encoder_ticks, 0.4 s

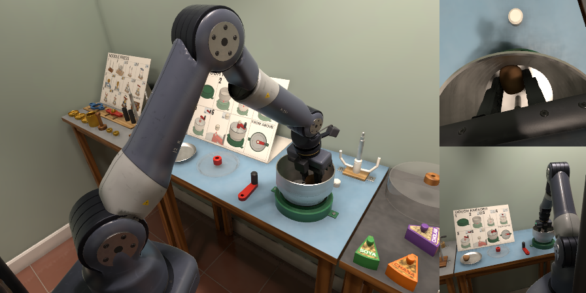R joints 39 47 82 3 36 -10, 482 -338 844, 20 -13 -97, -53 -85 0, 32. Torso joints 474. Base. Camera -202 -328 1390, 79 30 -53, 29 -95 -11
2496,2585,2986,2082,2463,1937,32,474,0,0,2048

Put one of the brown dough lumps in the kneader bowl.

2495,2592,2988,2081,2452,1940,44,474,0,0,2048
